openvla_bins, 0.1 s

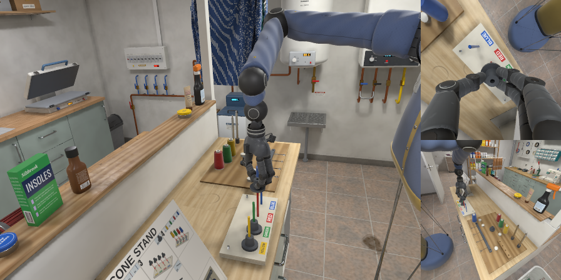R 169 144 1053, 8 92 39, 49 31 -82, 20, tips 0 -21 177, 15 21 178, -15 21 179. Base. Camera 1600, -7 -92 -39

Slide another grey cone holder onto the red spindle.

128 131 130 128 128 128 7 128 128 128 128 128 128 128 128 128 128 128 128
